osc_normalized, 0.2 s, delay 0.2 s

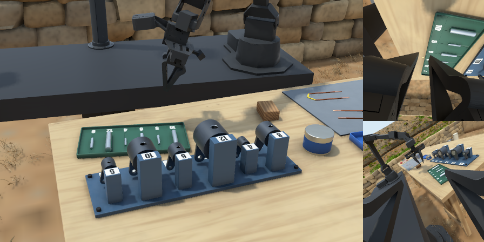R 262 -272 196, 36 93 -8, 91 -37 -20, 66. L 363 120 101, -2 -33 -95, 98 -20 5, 17. Camera 1215 -41 480, -86 20 -48, 22 97 1

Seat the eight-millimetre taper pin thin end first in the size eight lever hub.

[0.000, 0.000, 0.000, 0.000, 0.000, 0.000, -1.00, 0.060, -0.069, -0.050, 0.158, -0.201, -0.480, 0.49]
